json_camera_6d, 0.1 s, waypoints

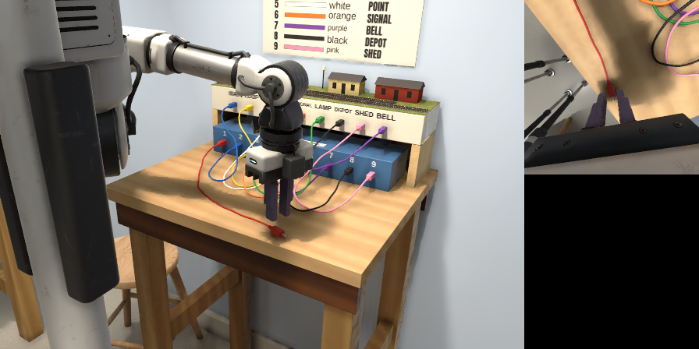R 28 64 788, -2 92 40, 78 -23 57, 20. Base. Camera 407, 1 -92 -38
{"arm": {"position": [0.028, 0.064, 0.788], "rotation": [-0.620, -0.321, 0.716, 0.785, -0.232, 0.575], "gripper": 0.020}, "base": [0.000, 0.000, 0.000]}

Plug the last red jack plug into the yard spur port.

{"arm": {"position": [0.028, 0.088, 0.796], "rotation": [-0.618, -0.323, 0.716, 0.786, -0.239, 0.570], "gripper": 0.020}, "base": [0.000, 0.000, 0.000]}
